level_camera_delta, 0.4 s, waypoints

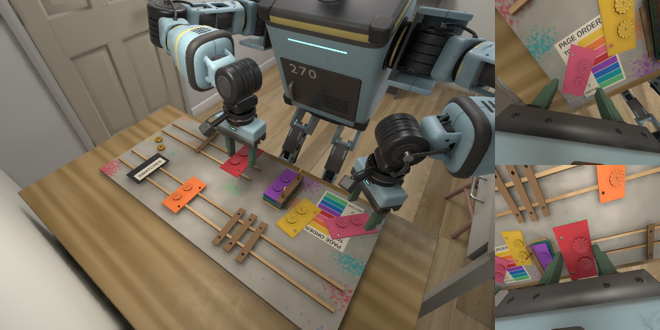R -22 446 461, 0 100 1, -79 -1 61, 54. L 252 491 327, -1 100 -1, -17 1 98, 69. Base. Camera 561, -1 72 70, 100 2 0

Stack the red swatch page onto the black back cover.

R598504472500500500495 L500500500500500500500 B500500500
